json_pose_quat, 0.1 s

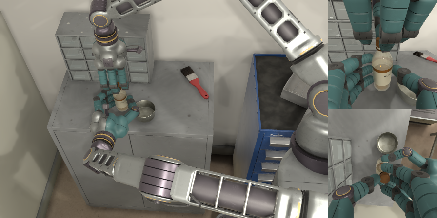R 772 -449 201, -1 -1 -100, -13 99 0, 24, tips 0 -20 231, 37 8 229, 0 32 236, -37 8 229. L 772 -437 100, -4 -98 -19, -100 4 1, 50, tips 0 40 231, 37 -36 233, 0 -39 234, -37 -38 234. Camera 414 536 1317, 11 -61 -79, -99 -11 -5
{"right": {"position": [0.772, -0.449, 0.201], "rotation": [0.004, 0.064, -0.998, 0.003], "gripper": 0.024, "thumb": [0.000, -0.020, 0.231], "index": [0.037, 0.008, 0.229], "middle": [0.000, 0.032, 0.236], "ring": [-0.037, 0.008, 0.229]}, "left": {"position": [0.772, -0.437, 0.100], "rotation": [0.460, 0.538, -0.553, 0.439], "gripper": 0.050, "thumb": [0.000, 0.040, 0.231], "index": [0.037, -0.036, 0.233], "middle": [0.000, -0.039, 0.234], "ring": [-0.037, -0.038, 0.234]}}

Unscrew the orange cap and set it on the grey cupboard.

{"right": {"rotation": [0.003, 0.274, -0.962, -0.001], "gripper": 0.009, "thumb": [0.000, -0.001, 0.222], "middle": [0.000, 0.001, 0.225]}, "left": {"position": [0.772, -0.438, 0.101], "rotation": [0.459, 0.539, -0.554, 0.438], "gripper": 0.036, "thumb": [0.000, 0.027, 0.227], "index": [0.037, -0.030, 0.232], "middle": [0.000, -0.030, 0.232], "ring": [-0.037, -0.031, 0.233]}}
